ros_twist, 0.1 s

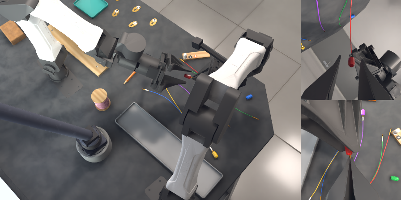R 341 -77 120, -33 48 -81, 83 55 -2, 2. L 323 -50 119, 52 -79 -33, 71 18 69, 36. Camera -44 -473 1073, 22 40 -89, 77 -64 -9

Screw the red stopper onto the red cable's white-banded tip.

right_twist: {linear: {x: 0.000, y: 0.000, z: 0.000}, angular: {x: 0.00, y: 0.00, z: 0.00}}
right_gripper: {position: 0.000}
left_twist: {linear: {x: 0.000, y: 0.000, z: 0.000}, angular: {x: -1.16, y: 1.72, z: 0.76}}
left_gripper: {position: 0.036}
